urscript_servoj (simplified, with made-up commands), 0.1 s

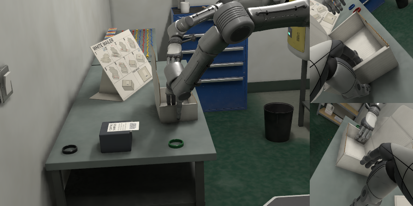R joints 50 69 -57 105 110 -47 -46, 606 -249 986, 4 15 -99, 22 96 15, 95, tips 10 -5 134, 24 107 136, 7 107 136, -12 108 131. L joints 87 44 -126 85 -4 22 80, 624 90 916, 0 0 -100, -9 100 0, 32, tips 15 -27 135, 25 -74 136, 6 -76 135, -12 -75 131. Torso joints 816. Base. Camera 686 1708 1580, 2 -94 -35, -100 1 -6
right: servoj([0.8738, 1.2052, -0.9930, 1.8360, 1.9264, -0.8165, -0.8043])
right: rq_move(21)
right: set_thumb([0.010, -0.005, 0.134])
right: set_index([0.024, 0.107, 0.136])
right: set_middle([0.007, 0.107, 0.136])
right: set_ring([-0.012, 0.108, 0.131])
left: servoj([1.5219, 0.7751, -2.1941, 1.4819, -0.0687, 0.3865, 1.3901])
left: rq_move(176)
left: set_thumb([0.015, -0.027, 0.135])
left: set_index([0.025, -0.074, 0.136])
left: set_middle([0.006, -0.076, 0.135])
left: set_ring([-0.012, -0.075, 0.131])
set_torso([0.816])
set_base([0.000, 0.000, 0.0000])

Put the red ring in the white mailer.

right: servoj([0.8252, 1.2295, -0.9653, 1.7893, 1.9905, -0.9277, -0.9922])
right: rq_move(66)
right: set_thumb([0.012, 0.005, 0.134])
right: set_index([0.025, 0.096, 0.136])
right: set_middle([0.007, 0.096, 0.136])
right: set_ring([-0.012, 0.098, 0.131])
left: servoj([1.5257, 0.7774, -2.1952, 1.4861, -0.0694, 0.3860, 1.3922])
left: rq_move(189)
left: set_thumb([0.015, -0.032, 0.134])
left: set_index([0.025, -0.071, 0.135])
left: set_middle([0.006, -0.074, 0.135])
left: set_ring([-0.011, -0.075, 0.131])
set_base([0.000, 0.000, 0.0001])
